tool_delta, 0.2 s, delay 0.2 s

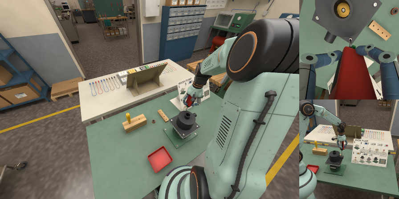R 281 514 466, 1 100 1, -54 -1 84, 36, tips 0 -23 143, 27 8 145, -23 14 145. Base. Camera 790, 0 72 70, 100 0 0

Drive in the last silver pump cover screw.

R500500518501500500485t500533478i451480459m544474459
